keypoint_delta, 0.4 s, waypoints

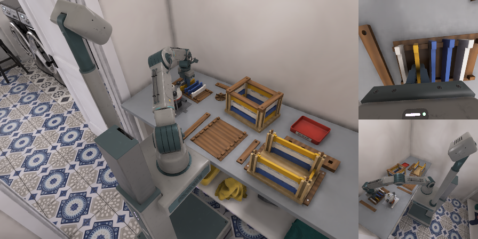R -65 945 1313, 0 100 0, 66 0 -75, 9. Base. Camera 975, -9 69 72, 99 13 0

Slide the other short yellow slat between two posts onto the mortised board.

R500479499506500493494500506 B500500500
